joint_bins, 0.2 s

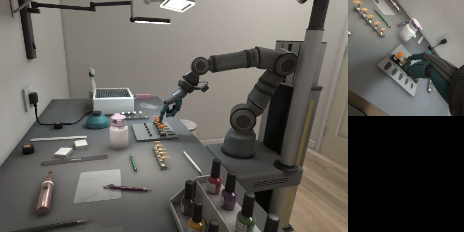R joints 30 -32 22 132 22 46 -18, 368 15 808, -5 0 -100, 100 0 -5, 0, tips 27 66 79, 24 93 102, 5 34 54. Torso joints 268. Base. Camera 611 813 1093, -28 -91 -31, -96 28 4

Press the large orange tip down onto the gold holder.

128 128 128 128 128 128 128 0 128 128 128 128 128 128 128 128 128 128 128 128 128
